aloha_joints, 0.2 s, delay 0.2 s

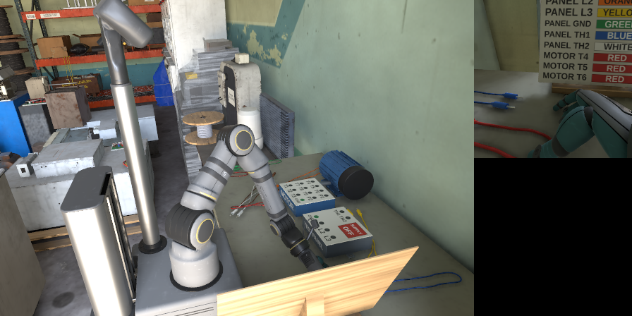R joints -41 43 -26 128 99 -37 40, 451 -59 14, 66 -17 -73, -25 -97 0, 50, tips 12 -3 104, 13 82 105, 6 37 62. Torso joints 586. Base. Camera 42 -734 764, 19 89 -41, 97 -23 -6
[-0.721, 0.753, -0.446, 2.227, 1.724, -0.650, 0.693, 0.62, 0.012, -0.003, 0.104, 0.013, 0.082, 0.105, 0.006, 0.037, 0.062, 0.586, 0.000, 0.000, 0.000]

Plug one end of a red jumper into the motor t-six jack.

[-0.760, 0.583, -0.423, 2.296, 1.814, -0.741, 0.569, 0.62, 0.012, -0.003, 0.105, 0.013, 0.082, 0.105, 0.006, 0.036, 0.062, 0.586, 0.000, 0.000, 0.000]
